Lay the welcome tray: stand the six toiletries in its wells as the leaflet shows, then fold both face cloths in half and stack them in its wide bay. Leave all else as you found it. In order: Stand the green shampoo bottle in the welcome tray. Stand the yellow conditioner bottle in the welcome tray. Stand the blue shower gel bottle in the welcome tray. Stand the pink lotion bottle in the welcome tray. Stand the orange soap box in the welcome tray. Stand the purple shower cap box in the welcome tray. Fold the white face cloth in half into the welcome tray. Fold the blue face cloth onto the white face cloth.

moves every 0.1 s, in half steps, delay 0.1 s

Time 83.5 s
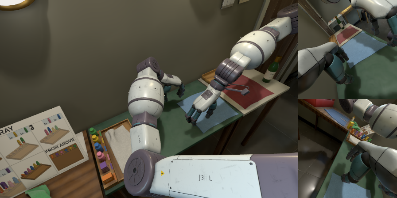C544 R549653367497600499409497459064t522516653i530600655m506600655e665575444 L520653407501600500408501461064t521485653i530400654m506400655e489614291

R597506548 L590504546503496499500
R581504540 L575502538
R565504532499498497500e566456494 L561504531500498500500
R555502529e537428503 L552500527500498500500
R550502527e523414506 L548502526
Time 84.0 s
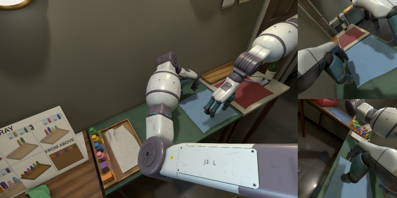C544 R574654379497600499410497457064t522516653i530600655m506600655e694560442 L543654419501600500409501458064t521485653i530400654m506400655e499617304

R548502526e516418504 L545502523503498499500
R534500519e508440503 L532500518
hold
hold
R497502501 L498500499500500500500
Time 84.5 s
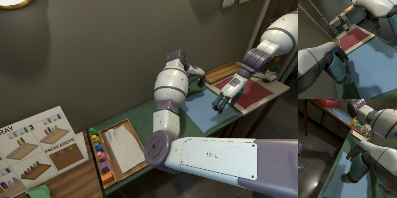C544 R583654383497600499410497457064t522516653i530600655m506600655e697549442 L551654423502600501410502457064t521485653i530400654m506400655e502618308

hold
hold
hold
R492518497500498500500 L507518505
R485540494 L514540509500498500500
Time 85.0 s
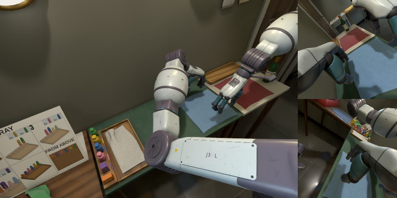C544 R583654383498600499410497457064t522516653i530600655m506600655e696548442 L551654423501600501410502457064t521485653i530400654m506400655e502618308

R477562492 L520562516e519518505
R477570494500498500500 L523568519501498498500e523518506
R485564494 L517564513
R494548498 L507550505
R499532497 L503534499
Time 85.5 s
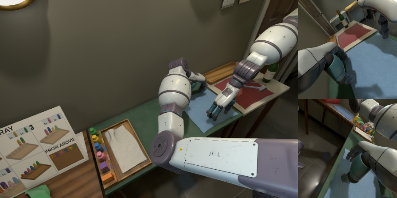C544 R578669382499600499411498455064t522516653i530600655m506600655e687558444 L555669426502600500410502456064t521485653i530400654m506400655e507623309

R501520498 L501524498
R500512500 L500512500
L500504500
hold
Lt500499500
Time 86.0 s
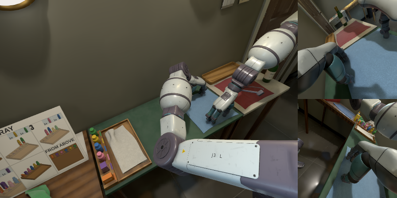C544 R578673381498600499411498455065t521516653i530600655m506600655e686562444 L556674426502600501410502456064t521485653i530400654m506400655e509624309

hold
Lm499500499
Rt500502500i500498500m500498500 Lt500497500i500502500m500502499
R499504502t500505500i500495500m500495500 L500504500t500495500i500505500m500505500
R499504504
Ri500495500m500495500 Lt500495500i500505500m500505500
Rt500505500i500495500m500495500 Li500505500m500505500
Ri500495500m500495500 Lt501495500i500505500m500505500
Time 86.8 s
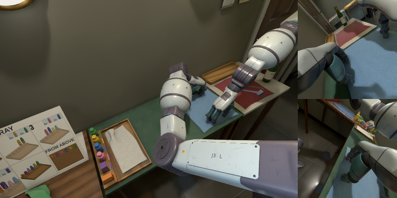C544 R578673382499600499411498455059t522516653i530596655m506596655e686562444 L556674426502600501410502456058t521483653i530406655m506404655e508624309

Ri500495500m500494500 Lt501500500i500505500m500505500
Rt499500500i500495500m500494500 Li500505500m500505500
Ri500495500m500494500 Li500505500m500505500
Ri500494500m500494500 L500504500i500505500m500505500
Ri500494500m500494499 Li500505500m500506500
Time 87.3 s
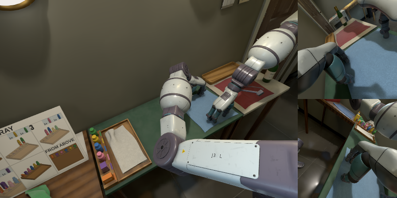C544 R578673382498600499411498455053t522516653i530589655m506590655e686562444 L556674426502600501410502456052t521484653i530413655m506411655e508624309

Ri500494500m500493499 Li500505500m500506500
Ri500494500m500493499 Li500505500m500506500
Ri500494500 Li500505500m500506500
Ri500493500m500495500 Li500506500m500506499
Ri500493499m500495500 Li500506500m500507499
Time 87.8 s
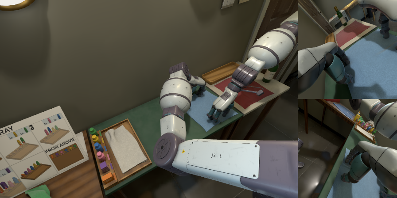C544 R577673382498600499410498455046t522516653i530581655m506583654e686562444 L556674426502600501410502456045t521484653i530420655m506418655e508625309

Ri500492499m500495500 Li500506500m500506499
Ri500492500m500494500 Li500507500m500505500
Ri500494500m500494500 Li500507499m500505500
Ri500493500m500494500 Li500508499m500505500
Ri500491499m500493499 Li500508499m500506500
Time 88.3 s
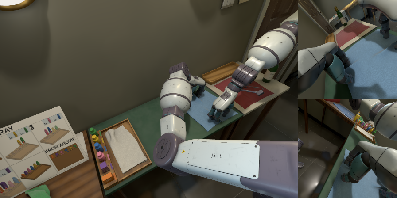C544 R577673382498600499411498455038t522516653i530572656m506576656e686562444 L556674426502600501410502456036t521484653i530429655m506427655e508625309

Ri500492499m500493499 Lm500506500
Ri500491499m500493499 Li500506500m500506500
Ri500493499m500494500 Li500506500m500506500
Rt499501500m500494499 Li500506499m500507499
Rm500493499 Lm500507499
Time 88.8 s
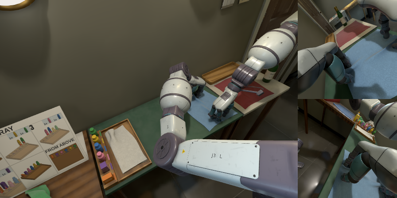C544 R577673382498600499410498455030t522516653i530563655m506570656e686562444 L556674426502600501410502456030t521484653i530436655m506433656e509625309

Rt500517498i500492497m500495497 Lt501482498i499508497m500505497
Rt501528496i499486494m500493496 Lt502471496i499511496m500506496
Rt502536493i499482492m501491495 Lt503463493i499514494m501509495
Rt502529493i499488494m501492497 Lm501508497
Rt502525494m500494499 Lt502475493m501507498
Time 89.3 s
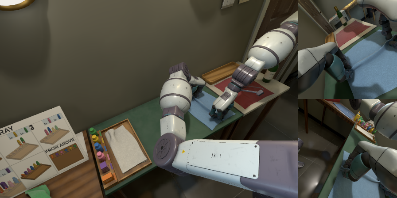C544 R578674382498600499411498455004t522532652i529553651m507559651e686562444 L556674426502600501410502456003t522468652i529446652m507444651e508625309

R497500501t502525493m500495499 L503500499t502475493
R499498502t502526493m500495499 L503496499t502474493
R499490502t502527492m501495498 L503488499
R499482502 L500480500t502474492
R500474500t502527492 L500472500t502474492
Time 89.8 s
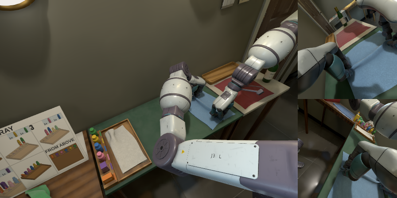C544 R577672382498600499411498455001t522533653i529553651m507555651e686561444 L556673426502600501410502456001t522466653i529444653m507444652e508625308

R500472500 L500472500
R500474500 L500476500
R500482500 L500484500
L500492500
R500498500
